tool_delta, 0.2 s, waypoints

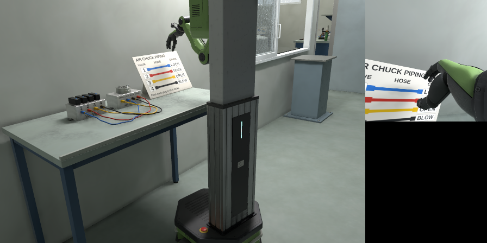R -88 180 2087, -25 97 6, -41 -16 90, 57, tips 15 11 124, 24 83 125, 6 83 125, -10 40 66. Base. Camera 1343, -1 32 95, 100 4 0

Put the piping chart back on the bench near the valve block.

R527529500516495493501t500500500i500500500m500500500r500500500 B500500500
